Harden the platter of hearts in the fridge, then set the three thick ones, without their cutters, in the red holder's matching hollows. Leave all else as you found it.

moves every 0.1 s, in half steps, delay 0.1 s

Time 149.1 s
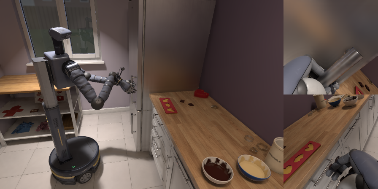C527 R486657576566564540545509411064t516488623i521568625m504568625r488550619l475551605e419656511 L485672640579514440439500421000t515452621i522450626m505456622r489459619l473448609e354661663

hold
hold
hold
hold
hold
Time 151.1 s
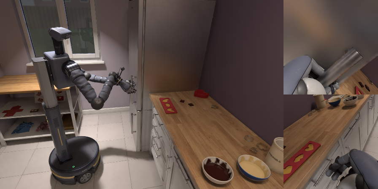C527 R486657576566564540545509411064t516488623i521568625m504568625r488550619l475551605e419656511 L485672640579514440439500421000t515452621i522450626m505456622r489459619l473448609e354661663

hold
hold
hold
hold
hold
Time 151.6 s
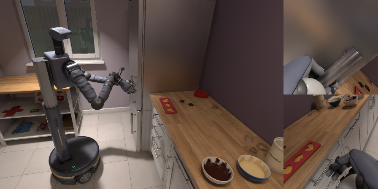C527 R486657576566564540545509411064t516488623i521568625m504568625r488550619l475551605e419656511 L485672640579514440439500421000t515452621i522450626m505456622r489459619l473448609e354661663

hold
hold
hold
hold
hold
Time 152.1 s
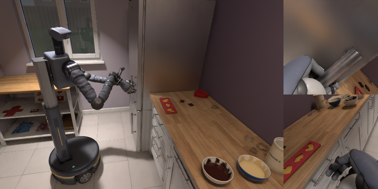C527 R486657576566564540545509411064t516488623i521568625m504568625r488550619l475551605e419656511 L485672640579514440439500421000t515452621i522450625m505456622r489459619l473448609e354661663

hold
hold
hold
hold
hold
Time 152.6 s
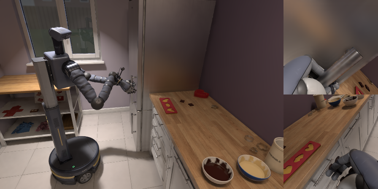C527 R486657576566564540545509411064t516488623i521568625m504568625r488550619l475551605e419656511 L485672640579514440439500421000t515452621i522450625m505456622r489459619l473448609e354661663

hold
hold
hold
hold
hold
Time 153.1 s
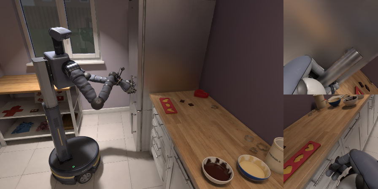C527 R486657576566564540545509411064t516488623i521568625m504568625r488550619l475551605e419656511 L485672640579514440439500421000t515452621i522450625m505456622r489459619l473448609e354661663

hold
hold
hold
hold
hold
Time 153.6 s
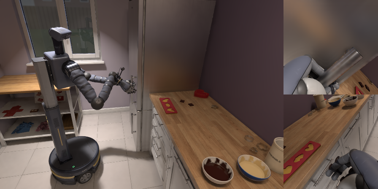C527 R486657576566564540545509411064t516488623i521568625m504568625r488550619l475551605e419656511 L485672640579514440439500421000t515452621i522450625m505456622r489459619l473448609e354661663

hold
hold
hold
hold
hold
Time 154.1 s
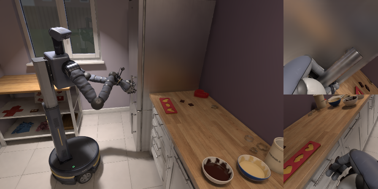C527 R486657576566564540545509411064t516488623i521568625m504568625r488550619l475551605e419656511 L485672640579514440439500421000t515452621i522450625m505456622r489459619l473448609e354661663

hold
hold
hold
hold
hold
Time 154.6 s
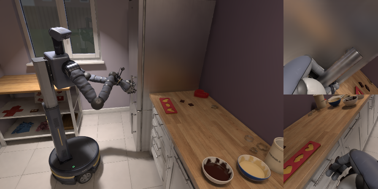C527 R486657576566564540545509411064t516488623i521568625m504568625r488550619l475551605e419656511 L485672640579514440439500421000t515452621i522450625m505456622r489459619l473448609e354661663

hold
hold
hold
hold
hold
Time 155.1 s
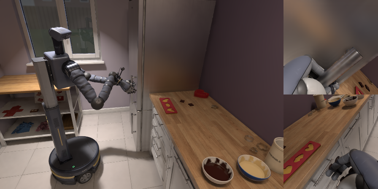C527 R486657576566564540545509411064t516488623i521568625m504568625r488550619l475551605e419656511 L485672640579514440439500421000t515452621i522450625m505456622r489459619l473448609e354661663

hold
hold
hold
hold
hold
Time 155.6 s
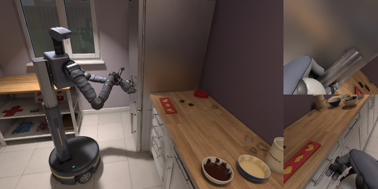C527 R486657576566564540545509411064t516488623i521568625m504568625r488550619l475551605e419656511 L485672640579514440439500421000t515452621i522450625m505456622r489459619l473448609e354661663

Ll502502499
hold
hold
Ll501501499
hold
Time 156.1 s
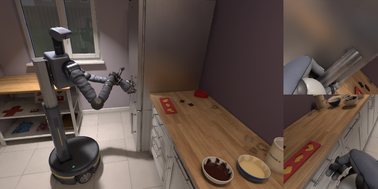C527 R486657576566564540545509411064t516488623i521568625m504568625r488550619l475551605e419656511 L485672640579514440439500421000t515451621i522450625m505456622r489459618l474448608e354661663

Ll500501500
hold
Ll500501500
Ll501502499
hold
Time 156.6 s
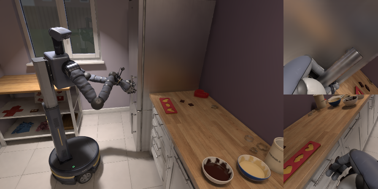C527 R486657576566564540545509411064t516488623i521568625m504568625r488550619l475551605e419656511 L485672640579514440439500421000t515451621i522450625m505456622r489459618l473447609e354661663

hold
Ll500501500
hold
hold
hold
